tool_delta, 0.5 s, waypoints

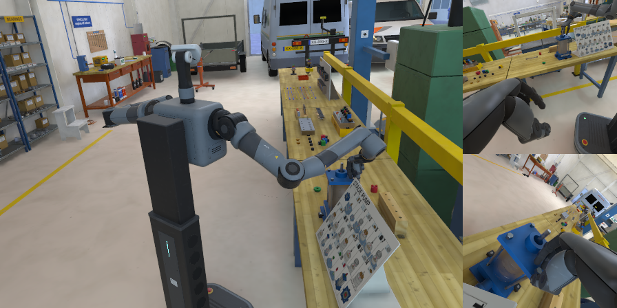R 489 697 1334, 4 100 6, -16 -6 99, 18, tips 17 30 123, 25 65 124, 6 65 124, -13 41 60. L -323 650 1863, 1 91 -42, -100 0 -2, 15, tips 17 -24 124, 25 -69 125, 6 -44 75, -13 -40 67. Base. Camera 933, -3 38 92, 100 7 0

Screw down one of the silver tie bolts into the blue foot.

R500501492500500500501t500499500i500500500m500499500r500499507 L500500500500500500501t500500500i500500500m500500500r500500500 B500500500
